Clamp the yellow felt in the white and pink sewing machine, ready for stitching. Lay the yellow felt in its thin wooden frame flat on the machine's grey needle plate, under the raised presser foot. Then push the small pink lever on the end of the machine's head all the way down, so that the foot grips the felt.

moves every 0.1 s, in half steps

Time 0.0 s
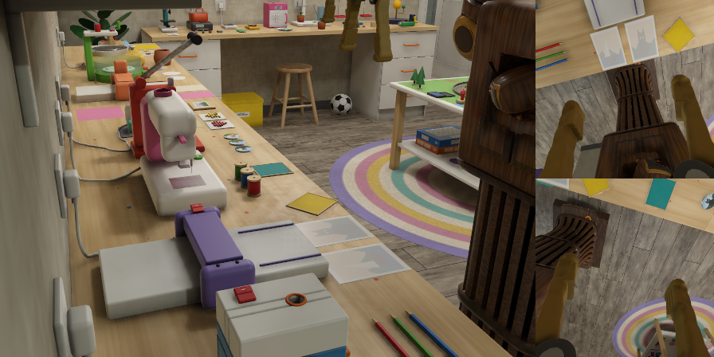C522 R540534557502600500466500594100e610462527 L539536471500600499466501594100e615472451

R504500500500500500494 L504500500
R499514489499496503500
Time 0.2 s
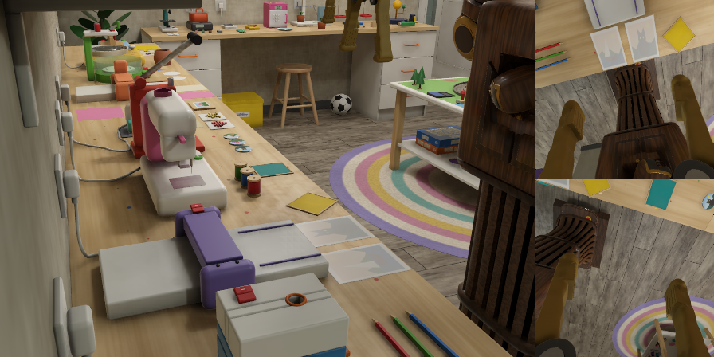C522 R540534557502600500466500594100e610462527 L539536470500600499466501594100e615472451

R490538471495490507486
R480566449493482511500
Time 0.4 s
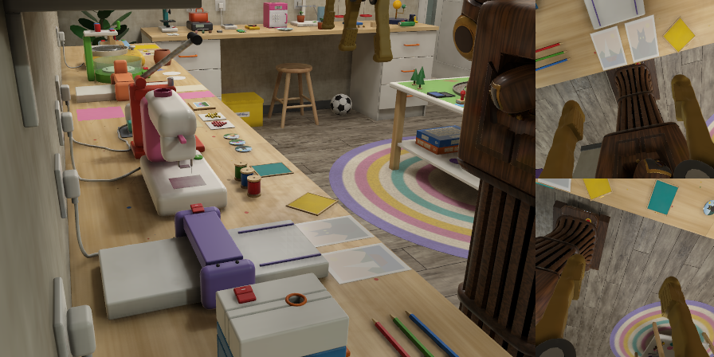C522 R538538554500600499463501593086e610462527 L539536470500600499466501594100e615472451

R473586432489476513492e452504516
R468598424488474516500e443506521
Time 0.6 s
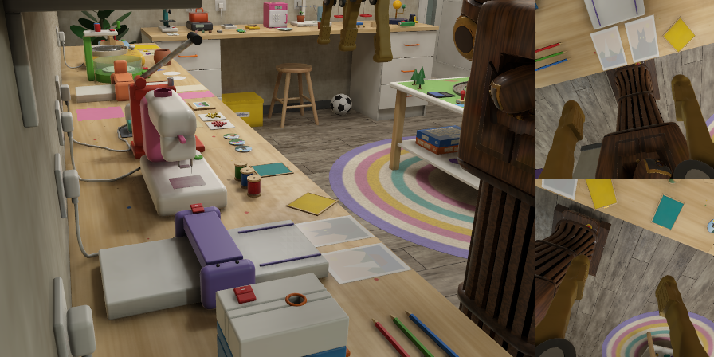C522 R536546548496600496456502590078e609462527 L539536470500600500466501594100e615472451

R468602419487472517492e432510522
R468604419488472519500e421516515
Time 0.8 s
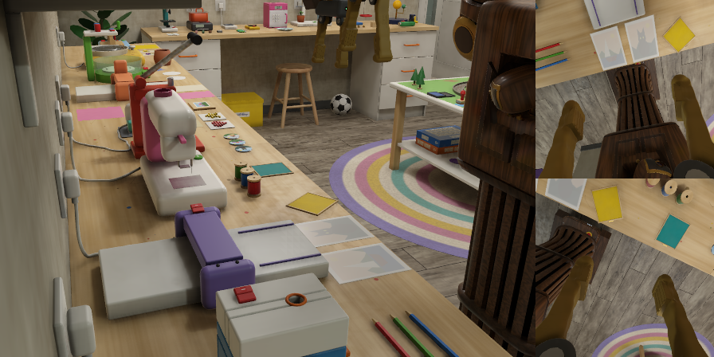C522 R533555542492599492449503586070e606462530 L539536471500600499466501594100e615472451

R469604417486472520491e410522516
R467604418486472520500
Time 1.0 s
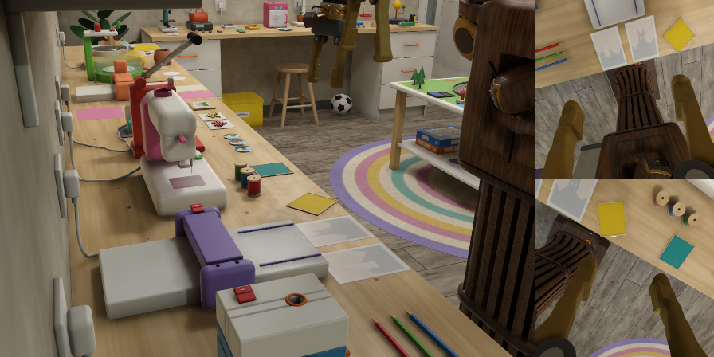C522 R530564534488598487441503581061e602463531 L539536470500600500466500594100e615472451

R467604418485472518492
R467604418487472517500
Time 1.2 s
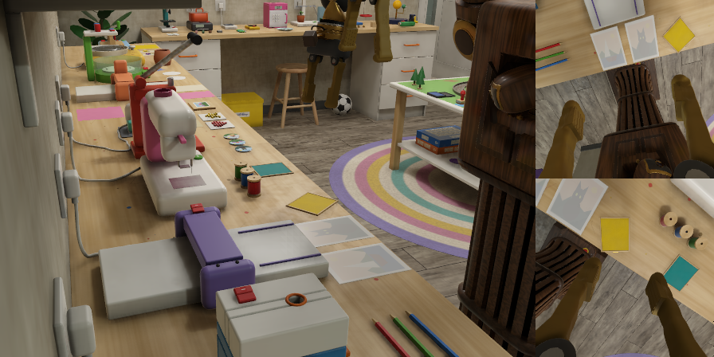C522 R527573527485597482435504576054e595464534 L539536470500600500466500594100e615472451

R469604417488472519492
R470604418486474520500
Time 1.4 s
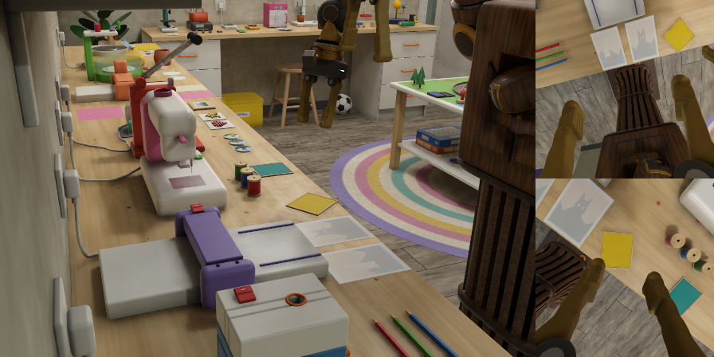C522 R524582520482596478428503570046e586467538 L539536470500600500466500594100e615472451

R470604423485474518496
R470604432488478516500 L505498502
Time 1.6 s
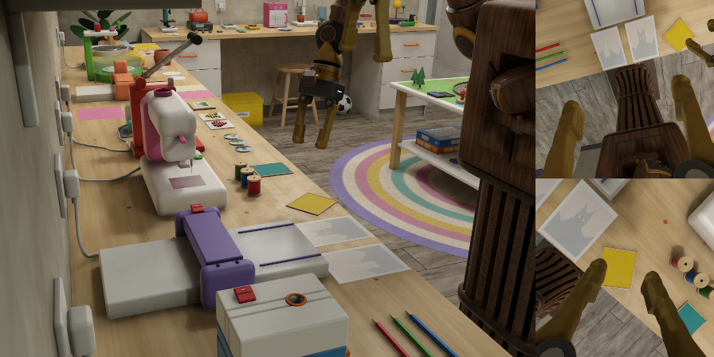C522 R521591513479594472423502564042e576472544 L539536470500600500466500594100e615472451

R474606441491482512500
R479604455492488509500
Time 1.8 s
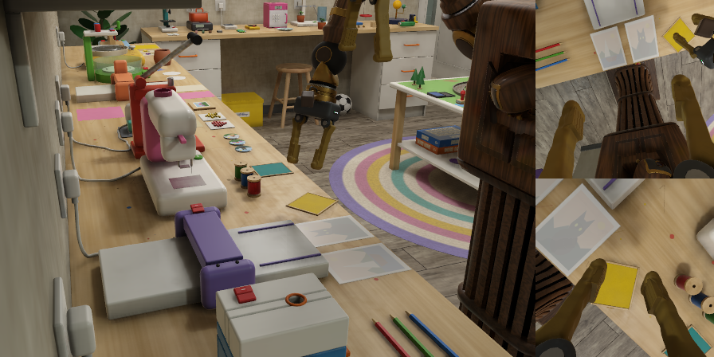C522 R519600508478593469420501560042e566480548 L539536470500600500466500594100e615472451

R484604468
R489594481496496505500
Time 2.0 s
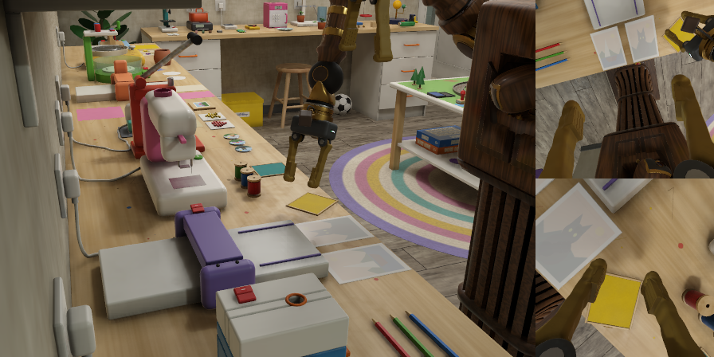C522 R517609505477592467419501558042e559488551 L539536471500600500466500594100e615472451

R493578488
R497554495499500503500
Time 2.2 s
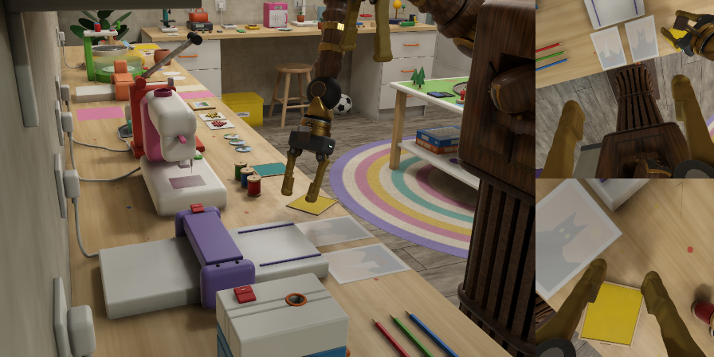C522 R516615504477591467418500557042e554496553 L539536470500600500466500594100e615472451

hold
hold
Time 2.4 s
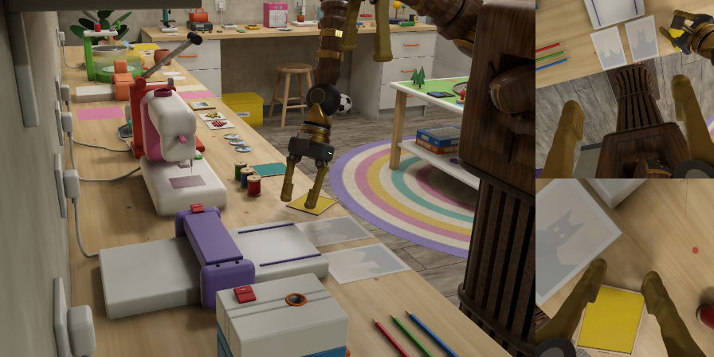C522 R516617504477591467418500558042e552499553 L539536471500600499466501594100e615472451

R504502502
hold
hold
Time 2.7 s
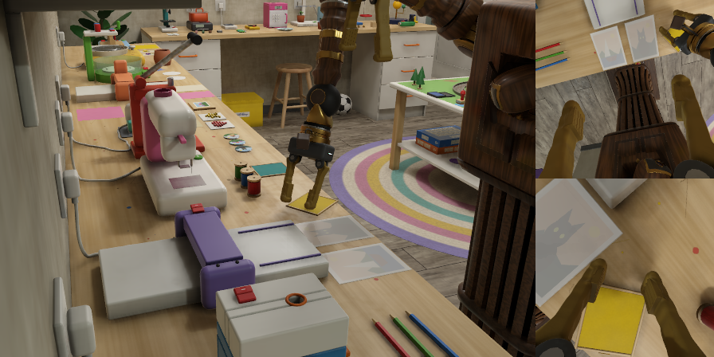C522 R516618504477591467418500558042e552499554 L539536471500600499466501594100e615472451

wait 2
R505500504
R507498505
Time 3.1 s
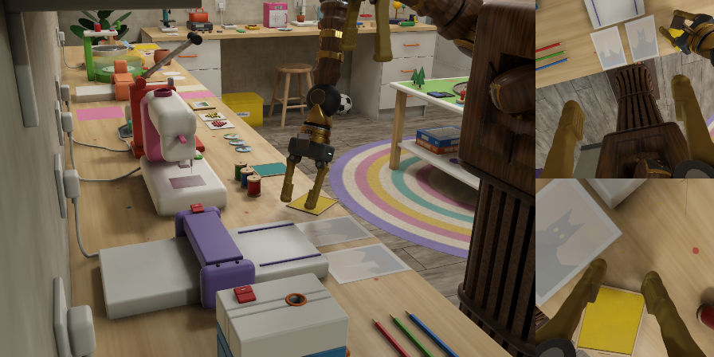C522 R516618504476591467418500558042e552499554 L539536470500600499466501594100e615472451

hold
hold
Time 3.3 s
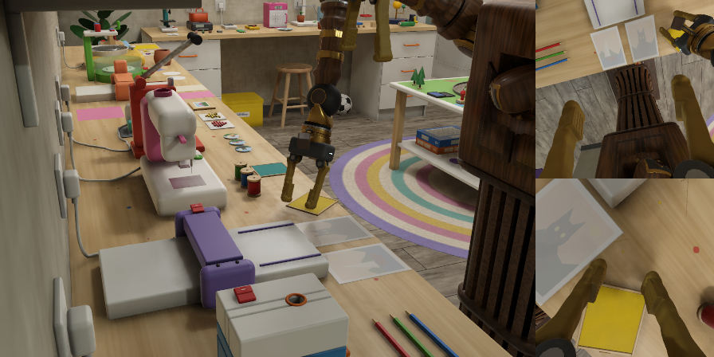C522 R516617504477591467418500558042e552499554 L539536471500600499466501594100e615472451

hold
hold
R503504505
